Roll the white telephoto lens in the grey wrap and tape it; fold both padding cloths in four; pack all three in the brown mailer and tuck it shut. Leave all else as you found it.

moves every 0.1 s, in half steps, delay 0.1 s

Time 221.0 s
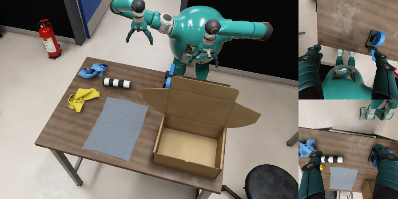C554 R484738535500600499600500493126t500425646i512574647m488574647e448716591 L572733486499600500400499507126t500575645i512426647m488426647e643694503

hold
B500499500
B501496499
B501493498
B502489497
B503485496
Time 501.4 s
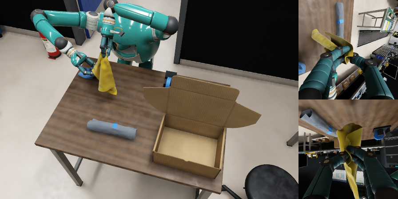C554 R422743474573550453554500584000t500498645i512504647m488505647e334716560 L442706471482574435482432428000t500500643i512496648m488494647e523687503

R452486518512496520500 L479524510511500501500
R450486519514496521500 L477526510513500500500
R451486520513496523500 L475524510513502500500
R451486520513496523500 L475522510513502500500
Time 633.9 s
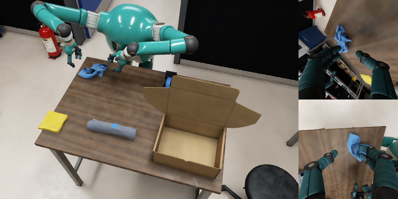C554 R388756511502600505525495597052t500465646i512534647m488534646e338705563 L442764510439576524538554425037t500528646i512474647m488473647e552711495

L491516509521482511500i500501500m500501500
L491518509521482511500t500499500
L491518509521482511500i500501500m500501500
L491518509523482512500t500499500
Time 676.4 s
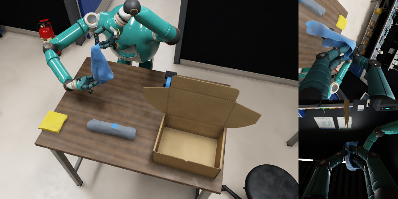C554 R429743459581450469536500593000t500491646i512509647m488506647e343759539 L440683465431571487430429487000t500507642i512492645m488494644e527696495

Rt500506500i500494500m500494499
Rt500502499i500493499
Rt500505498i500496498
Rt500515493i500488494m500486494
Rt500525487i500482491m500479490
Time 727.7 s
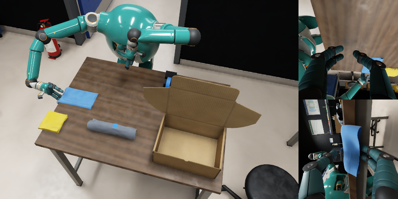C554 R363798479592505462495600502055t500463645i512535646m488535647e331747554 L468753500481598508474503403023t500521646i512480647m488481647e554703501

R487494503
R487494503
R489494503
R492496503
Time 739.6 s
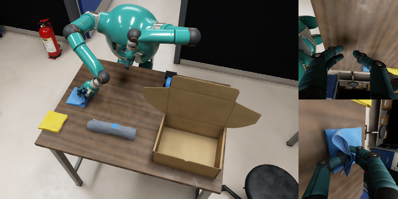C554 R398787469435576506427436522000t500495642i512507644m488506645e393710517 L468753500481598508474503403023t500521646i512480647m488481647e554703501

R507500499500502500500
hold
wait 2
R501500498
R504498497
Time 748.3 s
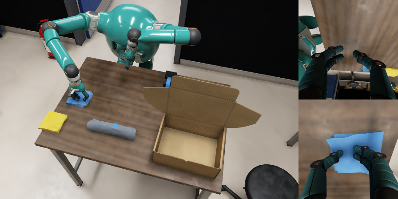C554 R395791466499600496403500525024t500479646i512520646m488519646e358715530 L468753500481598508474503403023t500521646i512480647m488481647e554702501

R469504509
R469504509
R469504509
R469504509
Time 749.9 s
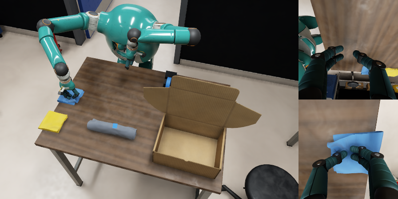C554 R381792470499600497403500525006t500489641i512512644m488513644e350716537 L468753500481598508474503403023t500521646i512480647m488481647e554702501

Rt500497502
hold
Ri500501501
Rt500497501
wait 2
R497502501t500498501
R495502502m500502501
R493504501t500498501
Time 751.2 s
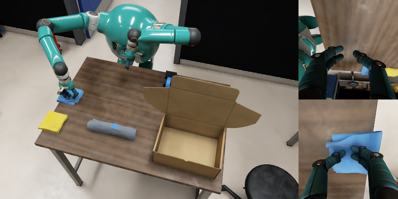C554 R380792470499600496403500525012t500485645i512514646m488514646e349716537 L468753500481598508474503403023t500521646i512480647m488481647e554702501

R500490500t500499501
R497476501t500497501i500503500m500503501
R500460500t500495501i500505500m500505501
R502452501
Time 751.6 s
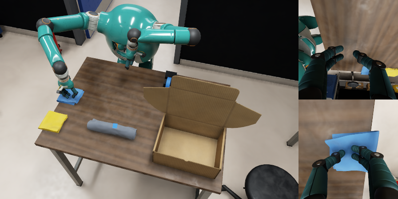C554 R379788470499600497403500526016t500483645i512516646m488516646e349715538 L468753500481598508474503403023t500521646i512480647m488481647e554702501

R502456501497510496500t500495500i500505500m500505500
R502466501494520495500m500504500
R502468501492530494500t500497500i500503500m500504500
R505466503490534493500t500497500i500503500m500503500
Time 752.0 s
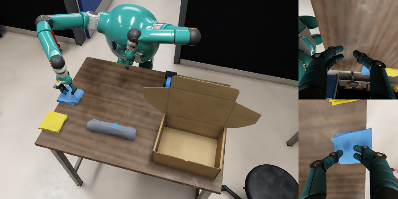C554 R380780470501600494406503535026t500478646i512521646m488521647e348712540 L468753500481598508474503403023t500521646i512480647m488481647e554702501

R504464505488536494500
R506466505488536494500t500498500i500503500m500502500e491478527
R508470506488536492500i500502500
R510472507488536492500t500498500i500502500m500502500
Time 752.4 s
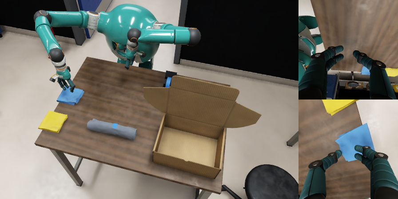C554 R381772471504599484419512558031t500475646i512524647m488524647e346708546 L468753500481598508474503403023t500521646i512480647m488481647e554702501

R509476509490536493500
R511476510490536493500t500498500i500502500m500502500
R512478511488536492500i500501500
R514480512488536494500t500498500i500502500m500502500
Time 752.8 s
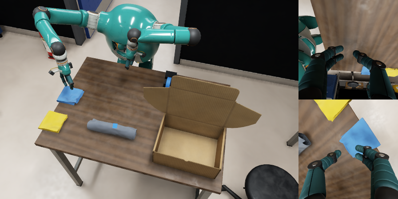C554 R383767473504597477436521574035t500474646i512525647m488525647e344706551 L468753500481598508474503403023t500521646i512480647m488481647e554702501

R516482513488536494500
R518482514488536492500t500498500i500502500m500502500
R518484514488536492500
R520486515488536492500t500498500i500502500m500502500e497498510
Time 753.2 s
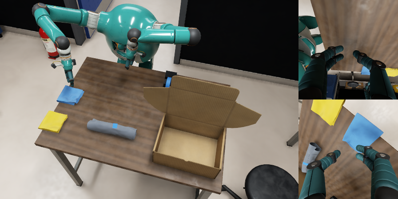C554 R386763475502594467459531586038t500472646i512527647m488527647e343703555 L468753500481598508474503403023t500521646i512480647m488481647e554702501

R520490517490536493500e496502507
R520492517490536493500t500498500i500502500m500502500e496504503
R522492518488536492500
R524494519488536492500
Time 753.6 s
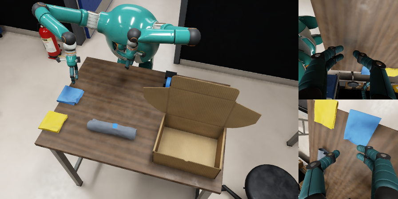C554 R391760478497591459485540590042t500470646i512529647m488529647e342703557 L468753500481598508474503403023t500521646i512480647m488481647e554703501

R522496518490534493500t500499500i500501500m500501500e504500493
R521496515492530494500i500501500m500501500e502506487
R516500513493524496500e504504488
R515500510495518497500e506496492
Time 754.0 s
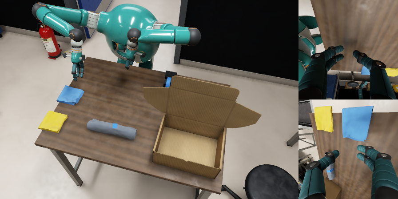C554 R396759482491588453512548587045t500469646i512530647m488530647e342703556 L468753500481598508474503403023t500521646i512480647m488481647e554702501

R512500508496514495500
R508498506496510498500
R503500504498506499500
hold
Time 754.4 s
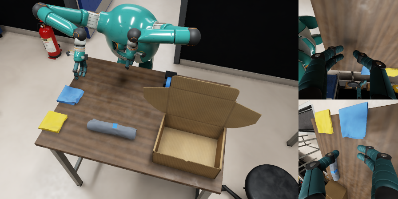C554 R398759484488587451521550584045t500469646i512530647m488530647e344702555 L468753500481598508474503403023t500521646i512480647m488481647e554702501

hold
R492502503498496499500
R485502503496494498500
R474504507493490496500
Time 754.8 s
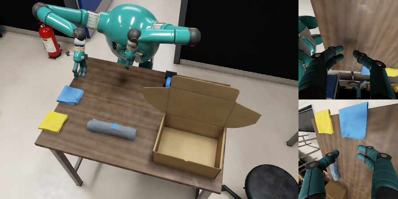C554 R397759484489586450520551584045t500469646i512530647m488530647e343703555 L468753500481598508474503403023t500521646i512480647m488481647e554702501

R469506509491488495500
R459508510489484495500
R452508511486480493500
R444512512484476492500
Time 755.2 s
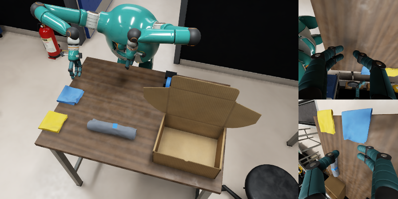C554 R389760486498582444514556582045t500469646i512530647m488530647e336708565 L468753500481598508474503403023t500521646i512480647m488481647e554702501

R440514512482474491500
R440516512481474488500
R441518510481474488500
R445518510480472490500
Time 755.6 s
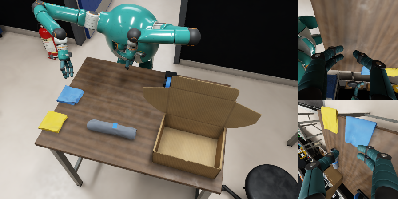C554 R377763488515574434504566575045t500469646i512530647m488530647e327718586 L468753500481598508474503403023t500521646i512480647m488481647e554702501

R448520509480472490500
R452520507480472490500
R455520504480472490500
R458520503480474492500
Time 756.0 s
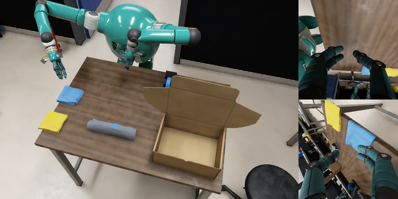C554 R366767490534562429495576565045t500469646i512530647m488530647e326724601 L468753500481598508474503403023t500521646i512480647m488481647e554702501

R461520502481476493500e498520513
R462522500482474491500
R462522499480472490500
R462526499480472492500
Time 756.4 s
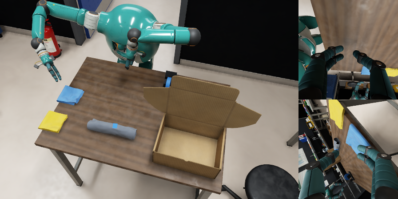C554 R358772490551550430490585552045t500469646i512530647m488530647e326728604 L468753500481598508474503403023t500521646i512480647m488481647e554703501

R465528498480474492500
R466530496479474489500
R467530494479474489500
R472530493478474491500e499498414
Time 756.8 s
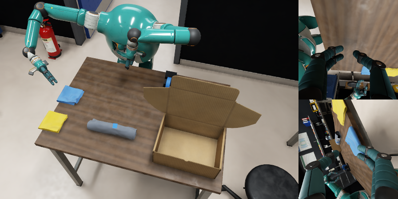C554 R350778490568535435487592537045t500468646i512530647m488530647e325726595 L468753500481598508474503403023t500521646i512480647m488481647e554702501

R480532492478474491500e499520414
R487536491479474489500e501538415
R492536489479472489500e505550420
R497536489482474491500e507558425
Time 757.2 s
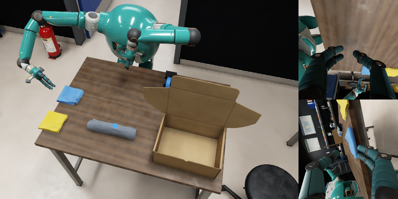C554 R346785488582521446488597520045t500468646i512530647m488530647e326729577 L468753500481598508474503403023t500521646i512480647m488481647e554703501

R501536489484478492500e510562437 Le498500499
R504530488486482493500
R503526490489486495500
R505520491491490495500
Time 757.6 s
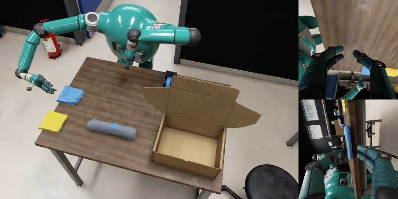C554 R347792486590510458492599507045t500468646i512530647m488530647e328742562 L468753500481598508474503403023t500521646i512480647m488481647e554703501

R505516496493492496500
R502508496
hold
R500500500500500500500
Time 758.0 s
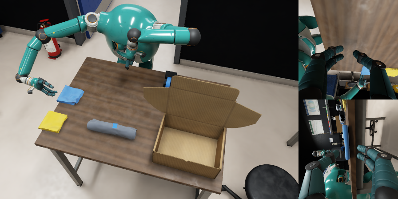C554 R347794485592507462494600502045t500468646i512530647m488530647e330748557 L468753500481598508474503403023t500521646i512480647m488481647e554703501

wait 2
R504500497500498500500
R507500495t500501500i500499500m500499500
R512498490498496499500
R517498489499494497500t500502500i500498500m500498500
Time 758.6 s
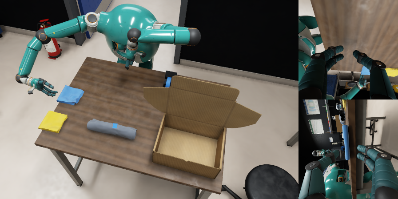C554 R348794485593507463494600502045t500469646i512530647m488530647e330749556 L468753500481598508474503403023t500521646i512480647m488481647e554703501

R523500487499492497500t500503499m500497499
R528500485499492497500t500501500m500498500
R531500484499492497500t500504499i500497499m500497499
R531500484499492497500t500501500i500499500m500499500
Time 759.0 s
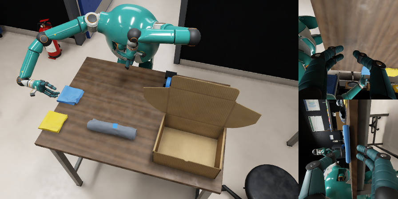C554 R353794482595505468495600501041t500471645i512529647m488528646e332751553 L468753500481598508474503403023t500521646i512480647m488481647e554703501

R530500486499494497500t500504499i500497499m500497499
R526500489499494497500t500500501i500500501m500500501
R520500492499496497500t500502500i500498500m500498500
R513500496t500500501i500500501m500500501
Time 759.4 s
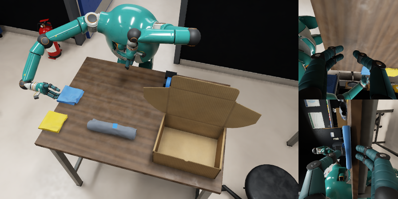C554 R359794479596503473497600500036t500474645i512527646m488526646e334752549 L468753500481598508474503403023t500521646i512480647m488481647e554703501

R508500497i500499500
R503500499
hold
hold
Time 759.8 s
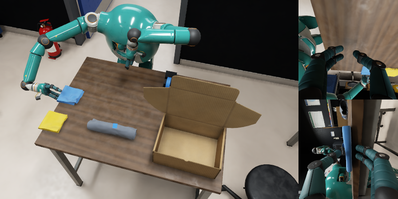C554 R361794479596502473498600500036t500474646i512526647m488526647e334752549 L468753500481598508474503403023t500521646i512480647m488481647e554703501

Rt500502500i500498500m500497500
Rt500504499i500497499m500496499
Rt500502500i500499500m500498500
Rt500505499i500497499m500496499
Rt500511496i500492498m500491497
Rt500504500i500496500m500496500
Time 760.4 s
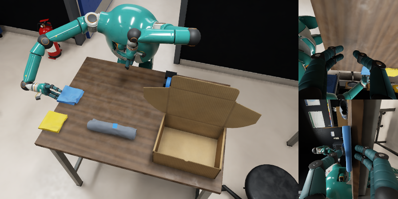C554 R361794479596502473498600500028t500478645i512524646m488522646e334752549 L468753500481598508474503403023t500521646i512480647m488481647e554703501

Ri500497501
Rt500501500i500499500m500499500
Rt500499501i500501501m500501501
Rt500502500i500496500m500496500
Rt500501501
Rt500500501i500498500m500499500
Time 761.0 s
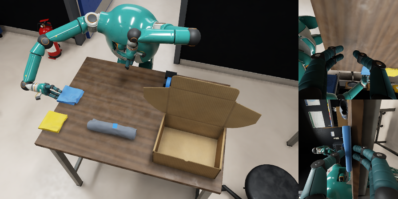C554 R361794479596502473498600500020t500482645i512520646m488518646e334752549 L468753500481598508474503403023t500521646i512480647m488481647e554703501

Rt500509497i500494498m500494498
Rt500501500i500499500m500499500
Rt500508497i500494498m500493498
Rt500515493i500488495m500487495
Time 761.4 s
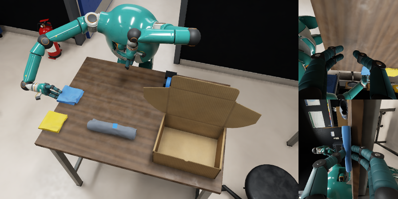C554 R361794479596502473498600500010t500487644i512515646m488514646e334752549 L468753500481598508474503403023t500521646i512480647m488481647e554703501

Rt500523488i500481492m500481492
hold
hold
Rm500485493
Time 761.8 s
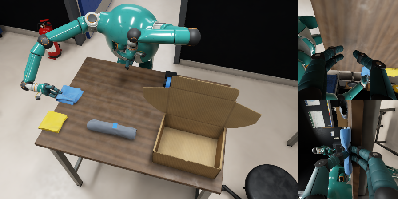C554 R361794479596502473498600500000t500494641i512509643m488509644e334752549 L468753500481598508474503403023t500521646i512480647m488481647e554703501

Rt500516491i500486494
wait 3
R500496500501500503500
R499490502502500505500
R497482501503500508500e496470503
R497478501503500511500
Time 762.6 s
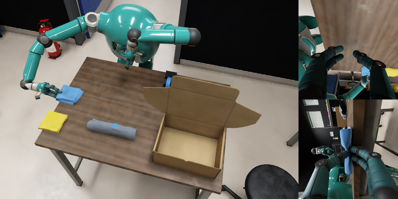C554 R361793479596505473496600501000t500494642i512508644m488509644e334750549 L468753500481598508474503403023t500521646i512480647m488481647e554703501

R500474500503502515500
R499472502506502519500
R500466500507502522500
R502464501506502523500
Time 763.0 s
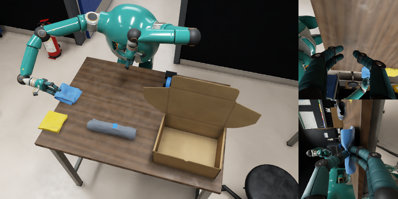C554 R361787479595517473484599505000t500494642i512508644m488509644e332741553 L468753500481598508474503403023t500521646i512480647m488481647e554702501

R504464500508502524500
R507466499508502524500
R512466499508504524500
R513466500508504524500
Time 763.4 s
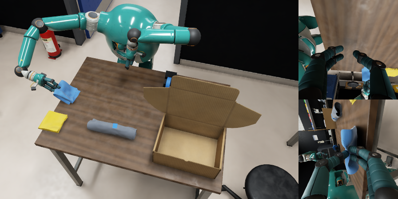C554 R361781479590533472469595509000t500494641i512508644m488509644e331730558 L468753500481598508474503403023t500521646i512480647m488481647e554702501

R513466500508502524500
R516466499508502524500
R519462498509502522500t500516491e502474519
R520460501509502522500e500480522
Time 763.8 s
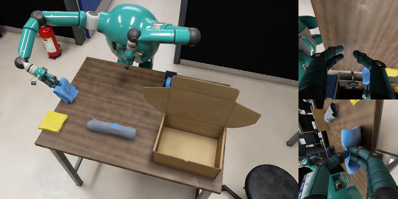C554 R365773479581552472451586516000t500494641i512508644m488509644e331720564 L468753500481598508474503403023t500521646i512480647m488481647e554702501

R525454504509502522500m500484493
R531448505510502521500
R537444508510504521500
R542442510508504520500e506476514
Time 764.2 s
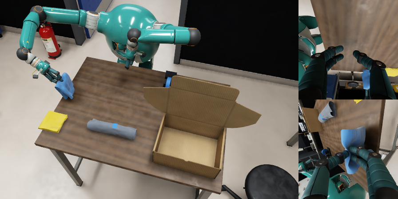C554 R370763480571566475438575523000t500494641i512509644m488509645e332715568 L468753500481598508474503403023t500521646i512480647m488481647e554702501

R546438515508502520500t500517491e504484509
R547438518508502520500e507480504
R547438518508504520500i500485493e511476497
R545442517508502520500e512480490
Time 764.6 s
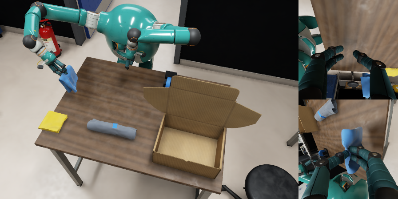C554 R380750483560577477428564528000t500494642i512509645m488509645e333710570 L468753500481598508474503403023t500521646i512480647m488481647e554702501

R543444517506500514500e511486488
R539446520504498509500e509492487
R538446522505498507500e508492488
R537446524504496506500e509490487
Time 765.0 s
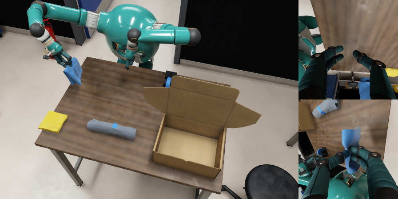C554 R389738487551583480422555531000t500495642i512509645m488509645e335707568 L468753500481598508474503403023t500521646i512480647m488481647e554703501

R538448526504496506500e511488488
R537450528504496506500e511488488
R534454526502496505500e511488488
R530460525502498505500e511488488
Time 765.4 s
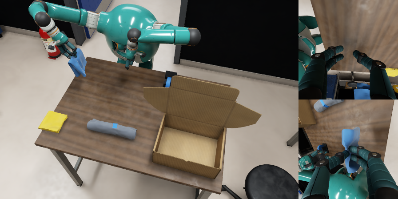C554 R396728492548586483419551530000t500495642i512509645m488509645e338704565 L468753500481598508474503403023t500521646i512480647m488481647e554703501

R524468519503498504500e509494487
R519472516503498504500
R514482512
R511486510
